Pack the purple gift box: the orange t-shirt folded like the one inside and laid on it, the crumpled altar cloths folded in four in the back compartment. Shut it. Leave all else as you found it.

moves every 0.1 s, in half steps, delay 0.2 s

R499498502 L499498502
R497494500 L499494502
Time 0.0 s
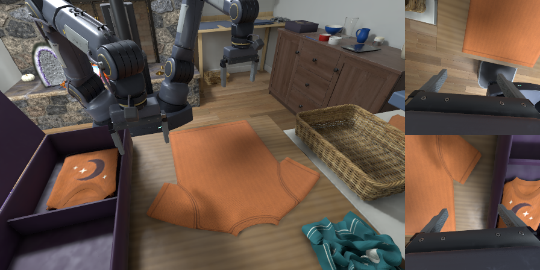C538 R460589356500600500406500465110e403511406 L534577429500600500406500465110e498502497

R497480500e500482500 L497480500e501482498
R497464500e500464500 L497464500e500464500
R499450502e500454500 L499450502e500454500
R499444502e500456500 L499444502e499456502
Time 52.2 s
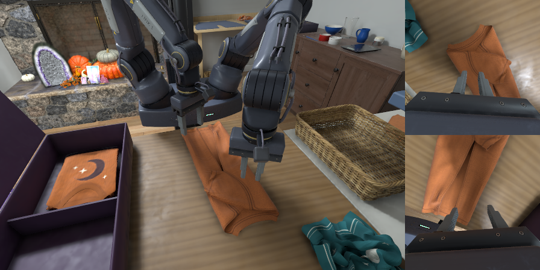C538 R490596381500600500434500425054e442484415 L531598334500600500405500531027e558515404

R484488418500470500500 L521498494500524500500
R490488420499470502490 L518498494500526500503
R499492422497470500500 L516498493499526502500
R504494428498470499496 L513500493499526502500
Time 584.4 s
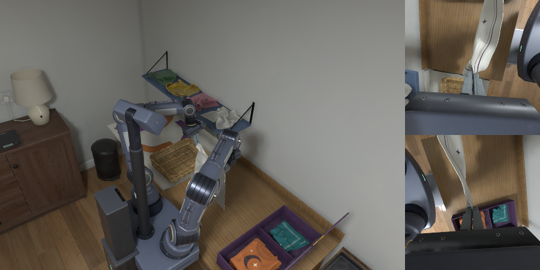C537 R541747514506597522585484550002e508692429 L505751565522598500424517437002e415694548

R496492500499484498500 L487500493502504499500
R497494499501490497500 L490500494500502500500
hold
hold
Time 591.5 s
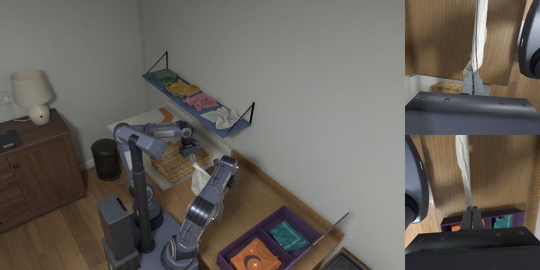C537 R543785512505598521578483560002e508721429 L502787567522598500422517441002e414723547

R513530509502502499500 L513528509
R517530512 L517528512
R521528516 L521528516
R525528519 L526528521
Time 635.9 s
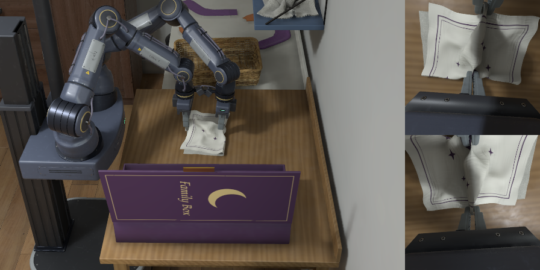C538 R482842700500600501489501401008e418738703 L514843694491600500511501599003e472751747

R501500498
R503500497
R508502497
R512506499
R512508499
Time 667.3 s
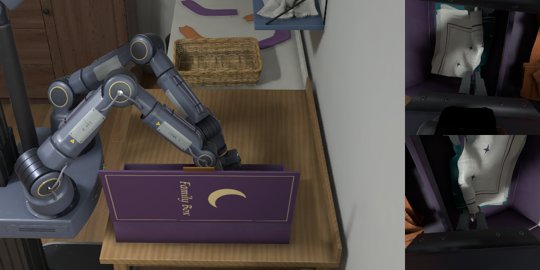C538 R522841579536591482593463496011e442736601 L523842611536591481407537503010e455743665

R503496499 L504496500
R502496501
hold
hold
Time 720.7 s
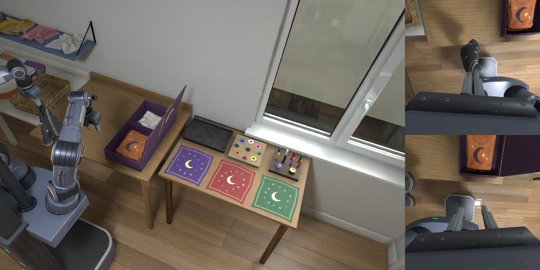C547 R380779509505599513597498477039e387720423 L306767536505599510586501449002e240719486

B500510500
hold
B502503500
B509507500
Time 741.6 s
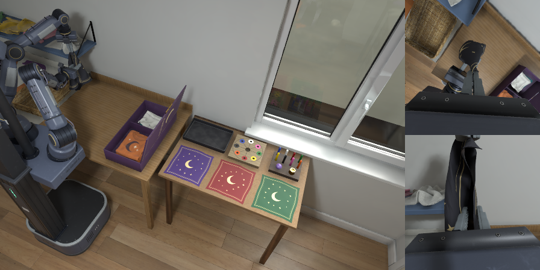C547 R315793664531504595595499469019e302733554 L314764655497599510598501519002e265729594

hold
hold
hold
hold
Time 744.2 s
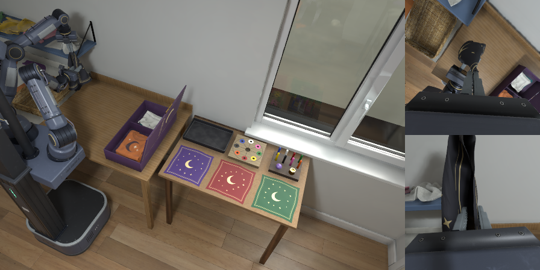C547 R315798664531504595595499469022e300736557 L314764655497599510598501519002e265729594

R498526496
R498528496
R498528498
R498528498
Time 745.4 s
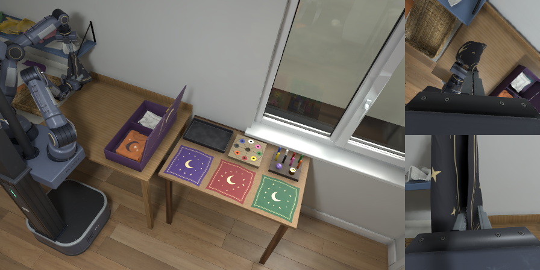C547 R314815663531503595595499469022e295747566 L314764656497599510598501519002e265729594

R500508496
hold
hold
hold
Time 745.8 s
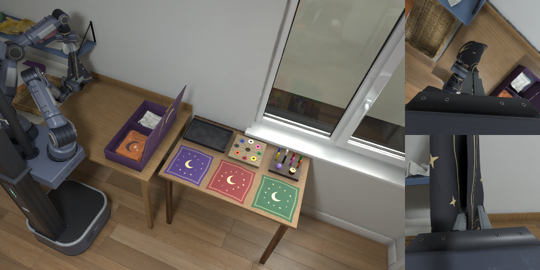C547 R314818663531504595595500469022e295748567 L314764656497599510598501519002e265729594

R500498498
hold
hold
hold
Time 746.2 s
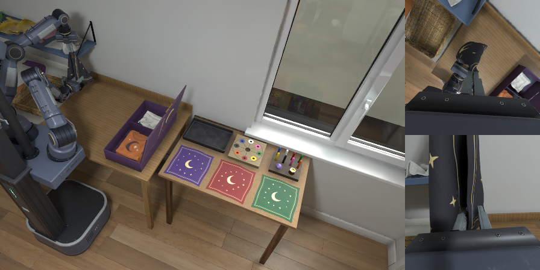C547 R314818663531504595595499469022e295748567 L314764656497599510598501519002e265729594

hold
R500502496
R500506496500500500497
R500510496
R498512496e490512503
R498512494502500500496
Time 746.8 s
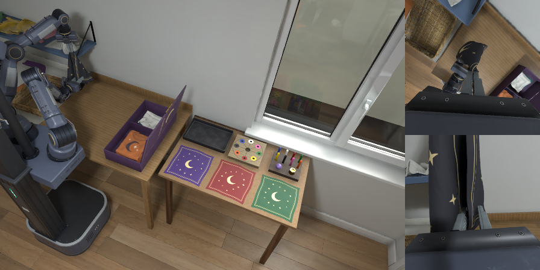C547 R314819663531504595595499469022e294749567 L314764656497599510598501519002e265729594

R497512492
R497512490
R497510490
R497508488
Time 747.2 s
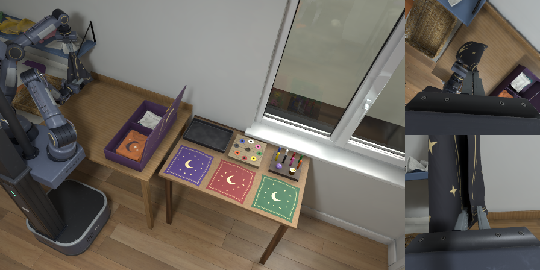C547 R313822662531503595595500469018e292752568 L314764656497599510598501519002e265729594

R497508488500500500497
R495506488
R497504490
hold
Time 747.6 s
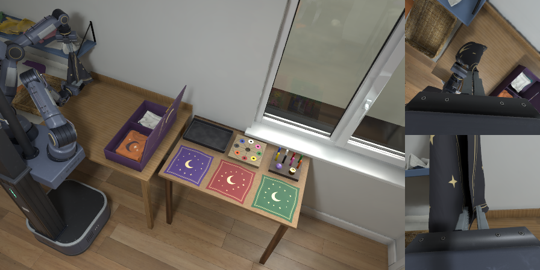C547 R312824660531503595595499469015e291753567 L314764656497599510598501519002e265729594

hold
hold
R500498498500500500503
R500498498500500500503
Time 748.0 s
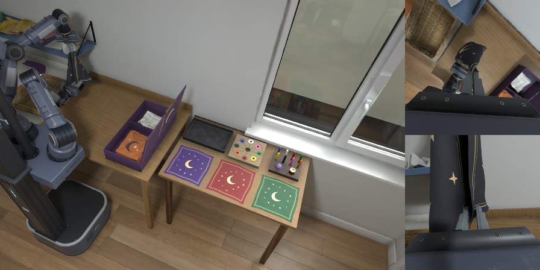C547 R312824659531503595595500469015e291753567 L314764656497599510598501519002e265729594

R500498496500500502503
hold
R500498498500500500497
hold
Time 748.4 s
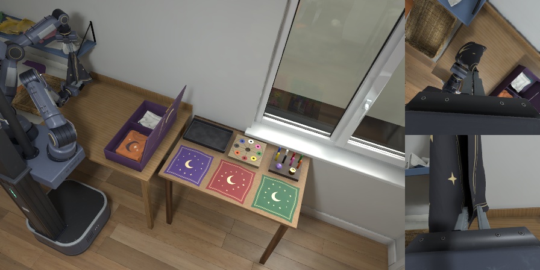C547 R312824659531504595595500469018e291753567 L314764656497599510598501519002e265729594

hold
hold
hold
hold
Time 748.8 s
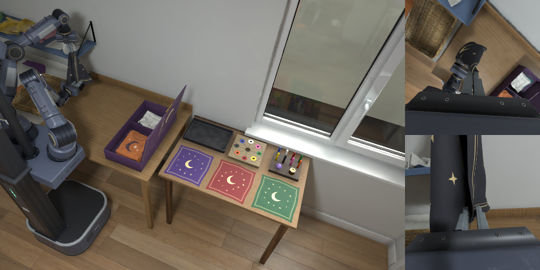C547 R312824660531503595595500469015e291753567 L314764656497599510598501519002e265729594

hold
R500498496500500500503
hold
hold
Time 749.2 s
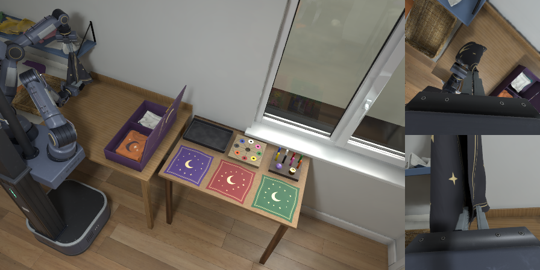C547 R312824659531504595595500469015e291753567 L314764656497599510598501519002e265729594

hold
R500498494
R499498490500500500497
R497496488
R495496486
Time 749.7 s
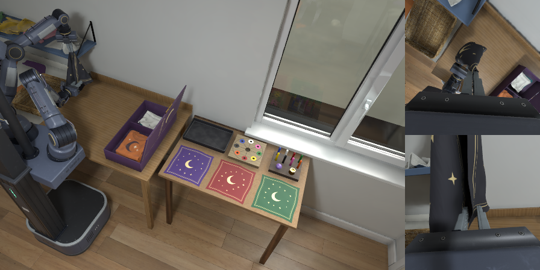C547 R312824659531504595595500469018e291752567 L314764656497599510598501519002e265729594

R495496484
R495498484
R497496486
R497496490
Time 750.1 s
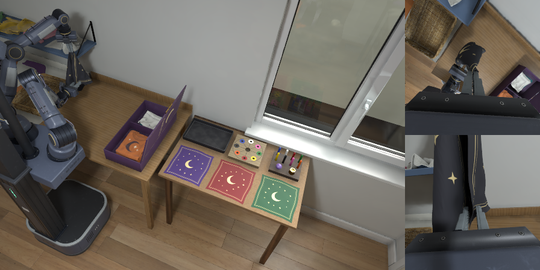C547 R310824656531504595595500469015e290751565 L314764655497599510598501519002e265729594

hold
R500498496
hold
hold
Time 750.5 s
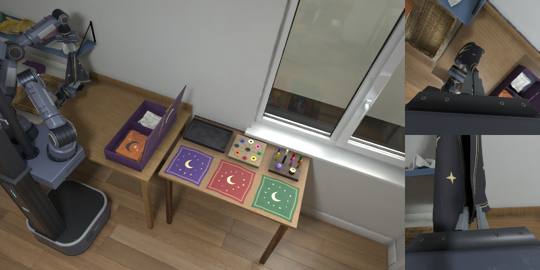C547 R310823655531504595595500469015e290751565 L314764656497599510598501519002e265729594

hold
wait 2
R500498494
R499494490500500500495
R497494488
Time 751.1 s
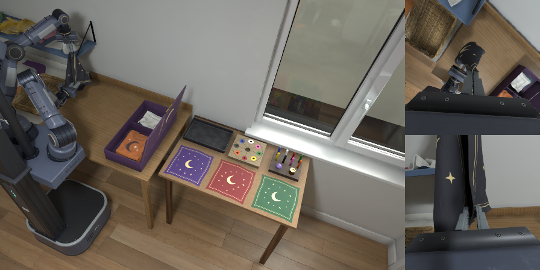C547 R310823655531504595595500469015e290751564 L314764656497599510598501519002e265729594

R499494490
hold
hold
R500498498502500500497
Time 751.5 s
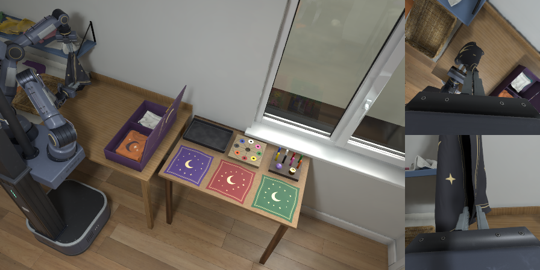C547 R309823653531504595595500469010e289750563 L314764655497599510598501519002e265729594

hold
R500498498500500500500
hold
hold
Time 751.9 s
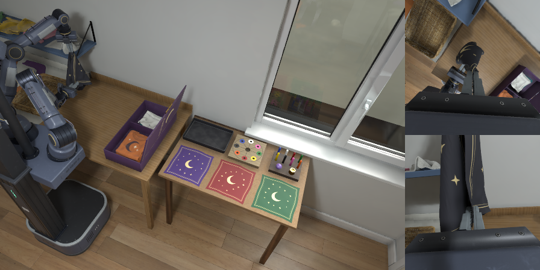C547 R309823653531503595595500469004e289750563 L314764656497599510598501519002e265729594

hold
R500500498500500500495
hold
hold
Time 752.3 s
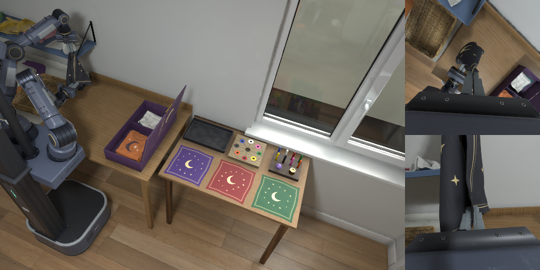C547 R309822653531504595595500469004e289750563 L314764656497599510598501519002e265729594

hold
hold
hold
hold
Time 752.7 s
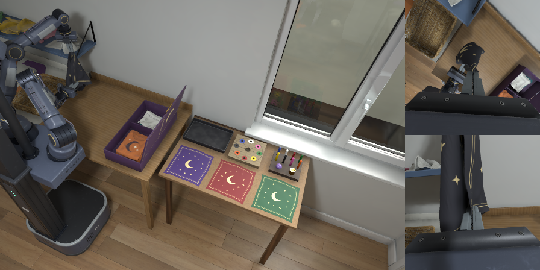C547 R309823653531504595595500469002e289750563 L314764656497599510598501519002e265729594

hold
hold
hold
hold
hold
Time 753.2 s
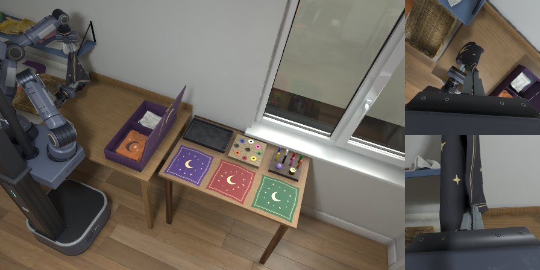C547 R309823653531504595595500469002e289750563 L314764656497599510598501519002e265729594

hold
hold
R505498484496494502500 L500498496500506500500
R508498470492488501500 L500498494500510500500
R510496465488484501500 L499500492502514502500
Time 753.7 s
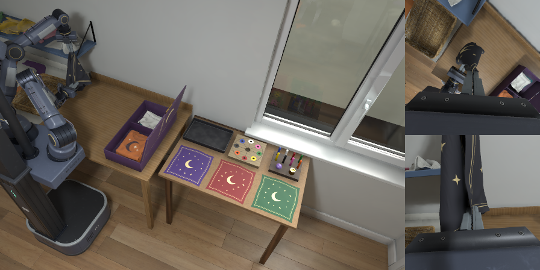C547 R310823652530505595595500470002e290749563 L314764656497599510598501518002e265729594

R512496465488482503500 L499500490502516502500
R515494461486482503500 L499498490502518502500
R515496459484480503500 L499500490500518502500
R517494457484478503500 L497500490500520502500
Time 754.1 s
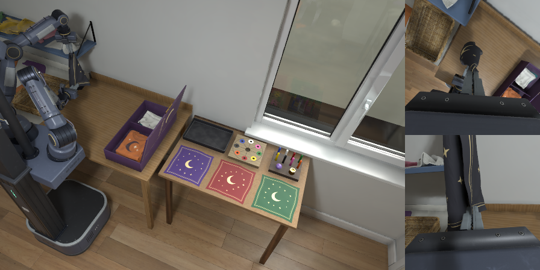C547 R312822645518514597598499482002e297741560 L313764654497599511600502506002e263727593

R519494455482478503500 L495500490502520502500
R521492453480478503500 L495500488502522502500
R523490451480480501500 L495500486502524502500
R527488452480482499500 L495500486500524502500
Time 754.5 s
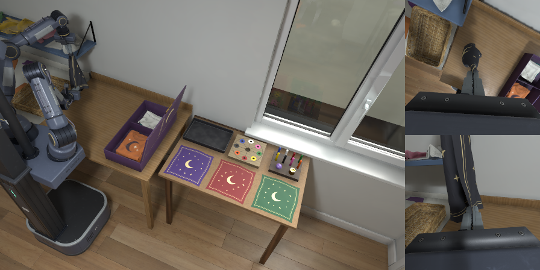C547 R315821636502527596600500498002e310731555 L312765653497599512600504492002e260726592

R527484452480482499500 L493500486500524504500
R529480450478482499500 L493502484502526504500
R531480450476482496500 L493502482502526502500
R531476452476484494500 L491500481502528502500
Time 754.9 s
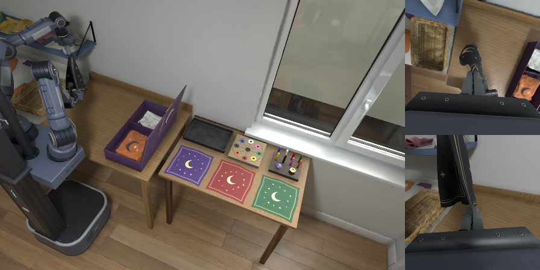C547 R321818626490541591599500511002e328721545 L311765650497599513596506474002e257724590

R533474452474488494500 L491500483500528502500
R531472454474492494500 L491502481500528504500
R531470456472492494500 L491504481502528504500
R531466458472490492500 L489502479502530502500
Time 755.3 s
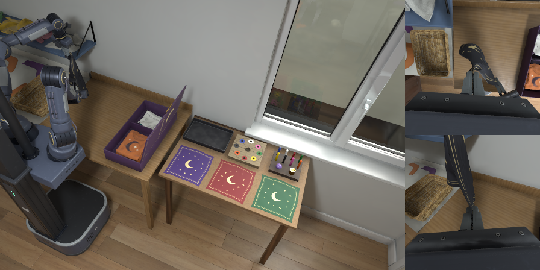C547 R328813616484557581598499520002e346716525 L309766647498599514589508455002e253723588

R533466458473492490500 L489502479502530502500
R531464460473492490500 L487502479500530504500
R528462464475492490500 L487502479500530504500
R528462468475492490500 L487504479502530502500
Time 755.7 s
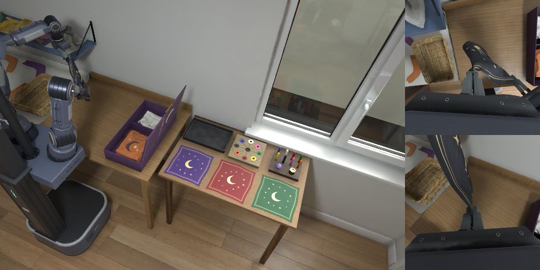C547 R335806608483572567596498526002e359717507 L307767643499599515577510437002e248721585

R526462470475490488500 L487504477502530502500
R524460471477488488500 L487502477500530504500
R524460475479486489500 L487502477500530504500
R523460477481484489500 L487504477502530504500
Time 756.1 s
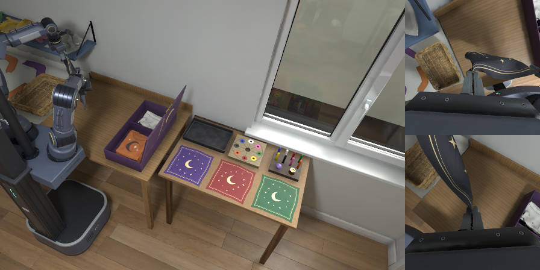C547 R341798602485584552594496533002e364720500 L305768639500599516561512422002e243720583

R519460479481482489500 L488504475502530502500
R517458483483482489500 L488504475502530502500
R515462487485482489500 L485502477500528502500
R513466487487480487500 L487502477500530504500
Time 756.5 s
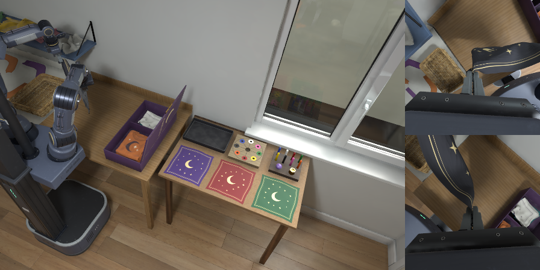C547 R346789598487591539589494545002e364720499 L303769634502599517542514411002e238719580

R511468489489480487500 L487504477500530504500
R509468491491480487500 L488504475502528504500
R508470493491480489500 L488504475502528502500
R506474492493478490500 L487502477502528502500
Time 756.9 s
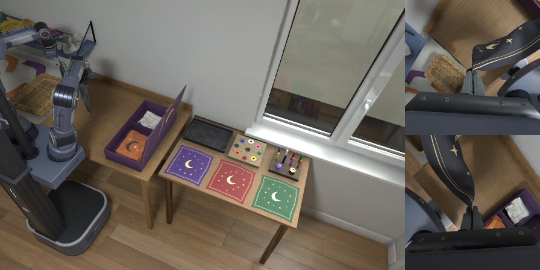C547 R348782596490595529581491558002e363719501 L300770630503599517522516404002e234718577

R505476492495478492500 L487502477500526502500
R503478492497478492500 L487502477500526502500
R500480494499480492500 L489504477500526502500
R500484494499480492500 L489504477502524502500
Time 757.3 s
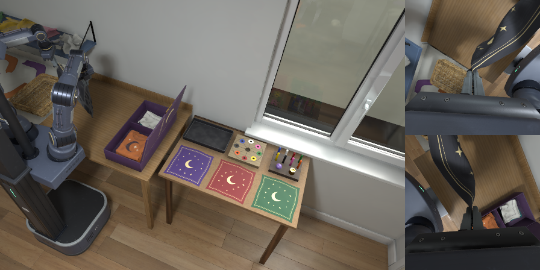C547 R350777595492597523570489570002e362719503 L298771625504599516503516401002e229718574

R498486494498480494500 L487502479502522504500
R498486494498478494500 L489502481500522504500
R498488494500478494500 L489502481500522502500
R498490494502480496500 L489502481502520502500
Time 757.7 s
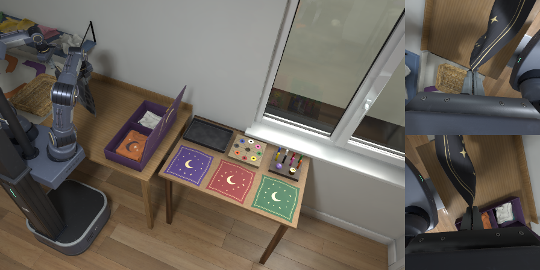C547 R350774594494598521558487580002e361718504 L296771621505599516486517402002e226718571

R496490494502482496500 L489502481502520502500
R496490494502482496500 L491502481500518502500
R496492496500484496500 L491502483500518502500
R496494496500484496500 L493502486500516502500
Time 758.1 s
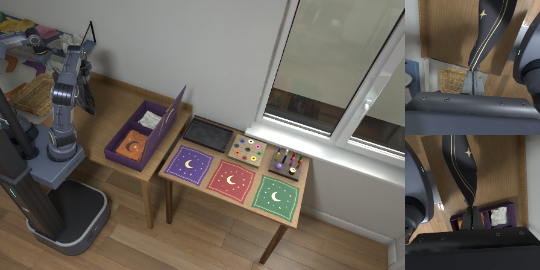C547 R349773593494598521546484587002e362719503 L294772618506599516472517406002e223718569

R496496496500486498500 L493500488500514500500
R498496496 L497500490
hold
hold
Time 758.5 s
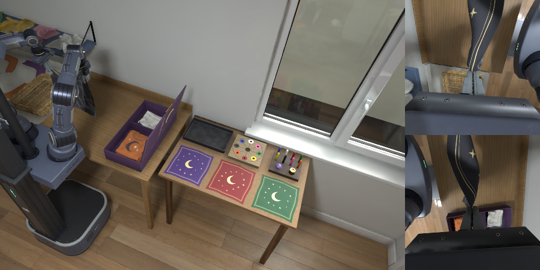C547 R349772593493598521538483591002e362719503 L293773616507599515463517409002e221719567

hold
hold
hold
R496500498
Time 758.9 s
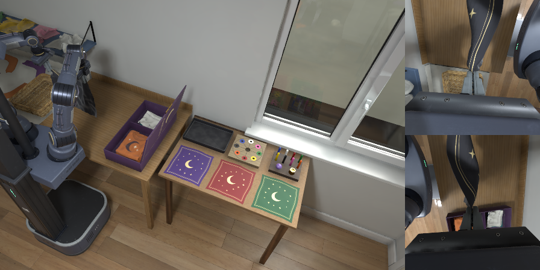C547 R349772593493598521538483591002e362719503 L293773616507599515463517409002e221719567

hold
hold
hold
hold
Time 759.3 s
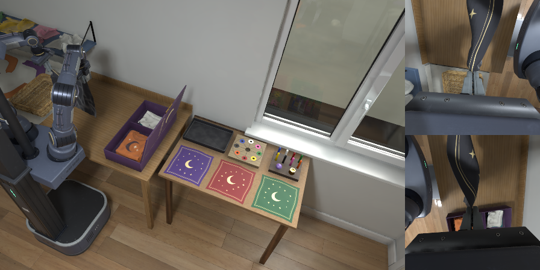C547 R349772593493598521538483591002e362719503 L293773616507599515463517409002e221719567

hold
hold
hold
L498500498
R498506496e502510498 L498508498e500510500
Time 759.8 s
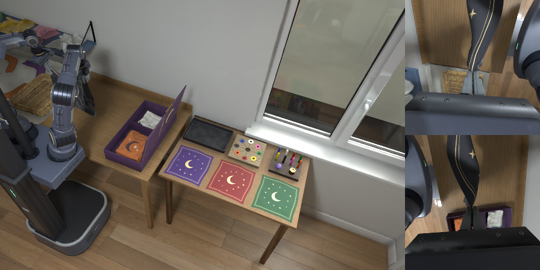C547 R349772593493598521538483591002e362719503 L293773616507599515463517409002e221719567

R498522496e502526498 L498524498e500526500
R500540498e500540498 L498540498e500540500
R500552498e500544500 L498550498e500544500
R498550498e500542498 L498550498e500542500
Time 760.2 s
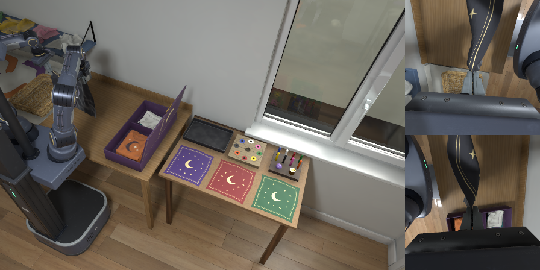C547 R349775593493598521538483591002e362723503 L293776616507599515463517409002e221723567

R498544498e500542498 L500544498e500542500
R498538498e500544500 L500538498e500544500
R500526498e500542500 L500526498e500542500
R500510498
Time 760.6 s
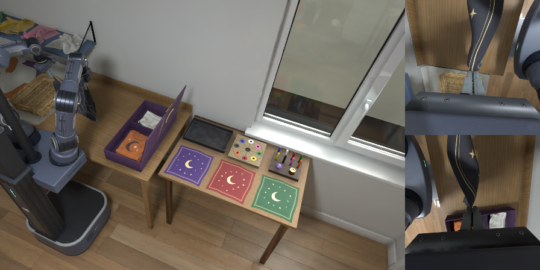C547 R348786593493598521538483591002e362732503 L293787616507599515463517409002e221732567

hold
R498502498 L498500498
R498506498 L498506498
R498506498e500508500 L498506498e500508500
